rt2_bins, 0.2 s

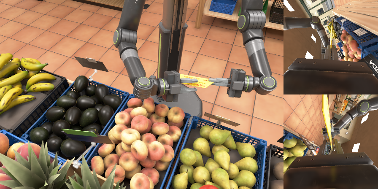R 473 -194 285, 12 98 -17, -44 20 88, 26. L 458 -97 256, -48 -87 -4, 44 -20 -87, 1. Camera 941 -562 880, -63 20 -75, 33 94 -2

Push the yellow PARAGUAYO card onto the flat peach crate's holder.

0 128 128 128 128 128 128 255 128 127 128 128 128 128 255
